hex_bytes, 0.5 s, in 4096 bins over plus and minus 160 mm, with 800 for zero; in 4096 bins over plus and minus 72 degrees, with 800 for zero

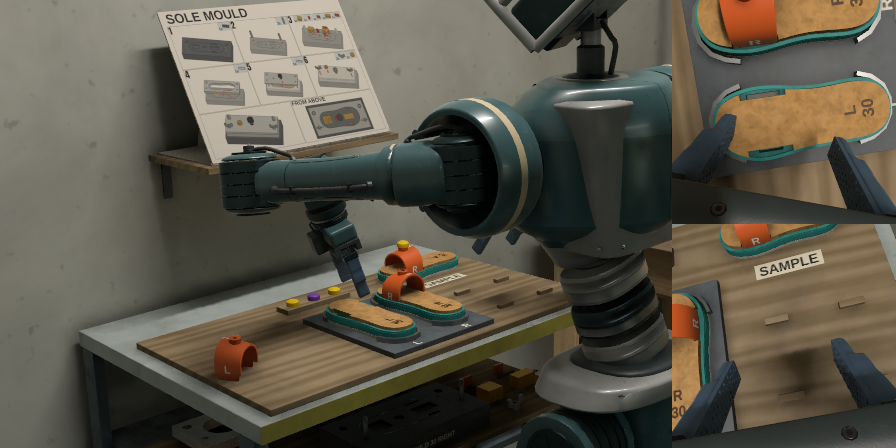R 271 533 1910, -36 82 44, 78 1 63, 80. L 5 561 1791, 29 95 12, 32 2 -95, 80. Base. Camera 661, -1 25 97, 100 4 0

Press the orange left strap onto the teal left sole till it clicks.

800800800800800800468313A9967578672C9DB452800800800
